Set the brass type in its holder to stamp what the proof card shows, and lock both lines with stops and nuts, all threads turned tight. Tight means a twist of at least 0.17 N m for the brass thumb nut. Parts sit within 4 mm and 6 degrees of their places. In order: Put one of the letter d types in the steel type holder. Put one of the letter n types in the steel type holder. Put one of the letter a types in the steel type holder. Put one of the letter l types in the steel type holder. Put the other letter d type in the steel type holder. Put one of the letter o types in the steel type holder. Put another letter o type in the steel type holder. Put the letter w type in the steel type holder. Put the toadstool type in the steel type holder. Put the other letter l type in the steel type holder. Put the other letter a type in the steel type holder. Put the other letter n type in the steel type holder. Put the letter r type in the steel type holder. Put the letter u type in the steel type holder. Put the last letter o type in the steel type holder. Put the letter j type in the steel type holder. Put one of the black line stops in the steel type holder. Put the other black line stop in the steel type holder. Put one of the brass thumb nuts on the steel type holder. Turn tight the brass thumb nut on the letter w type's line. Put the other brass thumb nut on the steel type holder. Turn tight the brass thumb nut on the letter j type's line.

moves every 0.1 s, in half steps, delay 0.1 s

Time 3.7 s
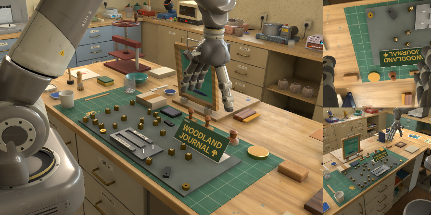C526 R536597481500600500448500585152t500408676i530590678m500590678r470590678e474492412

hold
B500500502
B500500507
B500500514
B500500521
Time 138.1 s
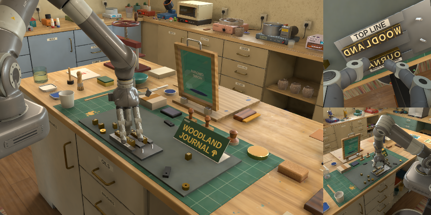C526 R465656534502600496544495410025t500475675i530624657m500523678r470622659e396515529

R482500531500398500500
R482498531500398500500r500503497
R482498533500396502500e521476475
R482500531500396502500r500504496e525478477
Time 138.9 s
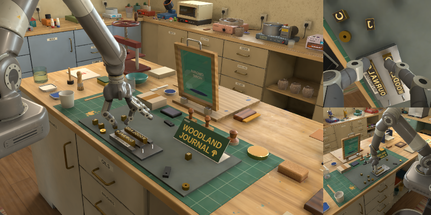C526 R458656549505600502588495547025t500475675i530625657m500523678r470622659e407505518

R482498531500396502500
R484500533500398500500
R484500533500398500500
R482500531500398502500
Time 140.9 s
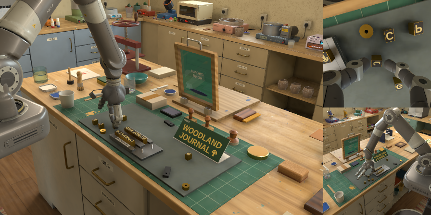C526 R450664562497600504459495591025t500475675i530625657m500523678r470622659e425510516

R500504500
hold
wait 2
Rt500504500m500496500r500503498
hold
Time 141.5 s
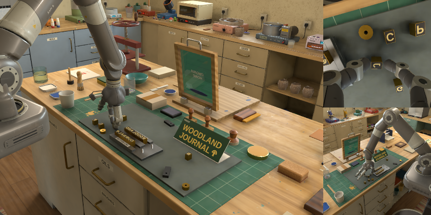C526 R450665562497600505459495591025t500475675i530625657m500523678r470622659e425511516

Rm500496500
Rt500504500m500496500
Rt500499500m500500501
Rt500504498i500498501m500492497r500498502
Rt500510496i500495505m500484493r500493506
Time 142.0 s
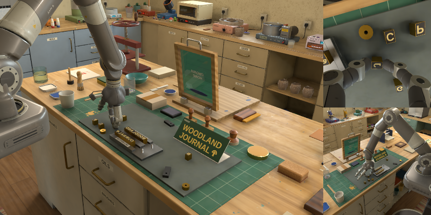C526 R450665562497600505459495591019t500478676i530625657m500520679r470624657e425511516

Rt500514495i500493506m500479491
R500490500i500492506r500492506
R500472500i500492506r500492506
R504456494500504500500i500492506r500492506
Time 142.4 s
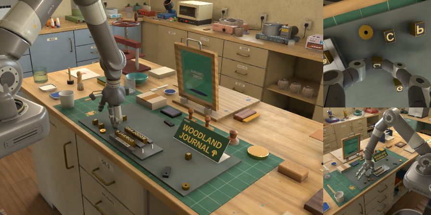C526 R450663562497600505459495591015t500479675i530616664m500518677r470616664e424509515

R509452483500512500500i500492505r500492505
R524462461500532500500i500492505r500492505
R540482428500560500500i500492505r500492505
R555498403500580502500i500492505r500492505
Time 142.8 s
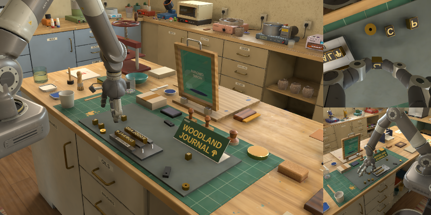C526 R454655556499600505477495597015t500479675i530607670m500518677r470607670e422502508

R562502394500588502500i500492505r500492505
R564500392498590500500
R562500390498590500500e509492481
R555500405498580500500
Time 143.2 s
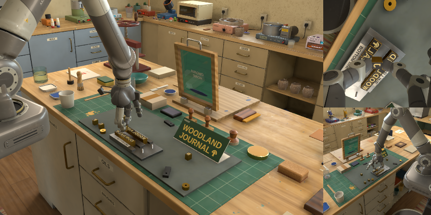C526 R467655533501600505543495590015t500479675i530599675m500518677r470599675e426500502

R542504428498562500500t500513495i500500499r500501499
R526512455498538500500
R509522481500516500500
R502520496i500497501r500498500
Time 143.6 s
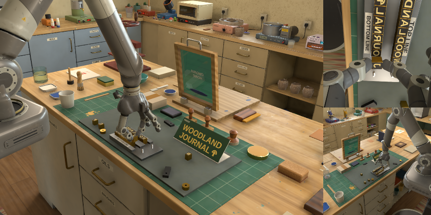C526 R475657519503600504575495566015t500479675i530598675m500518677r470599675e430501500

R500510500
Rr500496501
hold
hold
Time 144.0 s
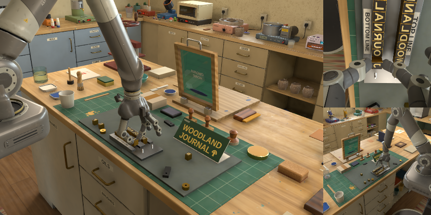C526 R475659519503600504575495566015t500479675i530595676m500518677r470595676e431502501

R500502500498502498500
R500504500
R498506502
R500508502
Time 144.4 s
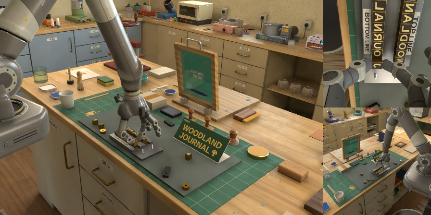C526 R475659519504600503576495565015t500479675i530595676m500518677r470594676e430502502

R500510500
R498508502
R496506504
hold
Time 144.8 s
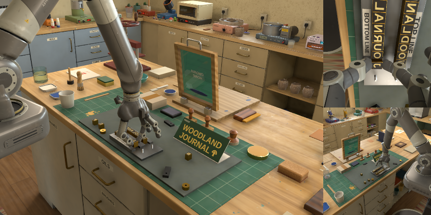C526 R475661519504600503576495565015t500479675i530595676m500518677r470594676e431503503

hold
R498498500
hold
hold
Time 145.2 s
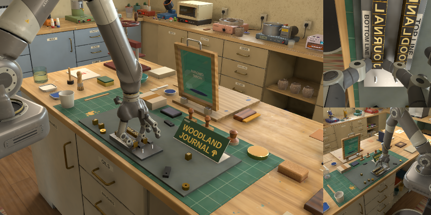C526 R474661519504600503576495565015t500479675i530595676m500518677r470594676e431503503

Rt500510496m500485494
Rt500503499m500495498
Rt500499500m500501500
R500496500t500498500m500502500
R500484500t500497500m500502500
R502474500
R506476492i500510495m500502500r500510495
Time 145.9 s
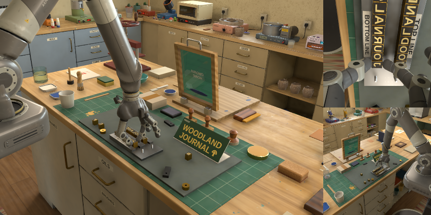C526 R474659519504600503576495565020t500477675i530595676m500521677r470594676e429501502

R513486483t500498500i500519489m500502500r500520489
R515494481i500520488m500502500
R513500485i500518488r500518488
R508500492t500499501i500511492r500513491
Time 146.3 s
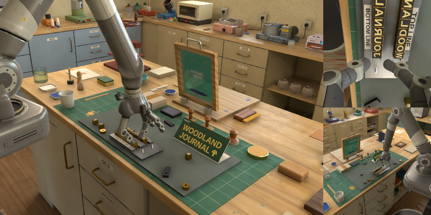C526 R477656516504600503576495565024t500475675i530613666m500523678r470612666e430500499

Ri500508494r500509493
Ri500505496r500505496
Rm500501501
hold
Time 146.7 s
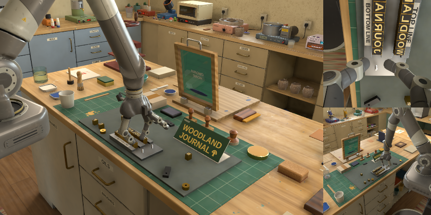C526 R477656516504600503576495565026t500474676i530624657m500524678r470624657e430500499

Rt500491503m500510503
Rt500471507m500531506
Rt500447504m500547504
Rt500443497m500555497
Rt500461495m500540494
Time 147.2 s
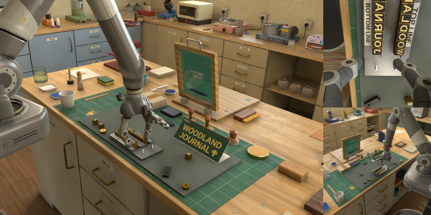C526 R477656516504600503576495565096t500440683i530625657m500560684r470624657e430500499

Rt500477493
Rt500489496m500508497
hold
Rt500501499m500496500
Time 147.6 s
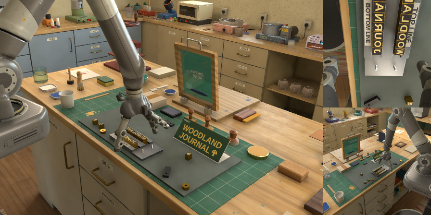C526 R477656516504600503576495565152t500410677i530625657m500590678r470624657e430500499

Rt500510499m500488500
Rt500511499
R502500498500502498500t500510499m500490499
R504500496500504498500t500508499m500490499
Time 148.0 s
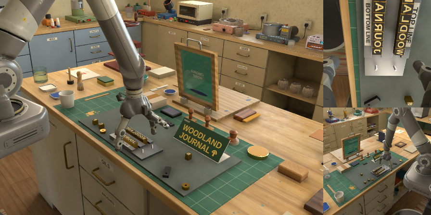C526 R478656515504600503576495565137t500419676i530625657m500579679r470624657e430500499

R506500492500506500500t500507500m500489500
R507500490500508502500t500506500m500488500
R511500485500510500500t500507500m500488500
R515500483500512500500t500507500m500488500
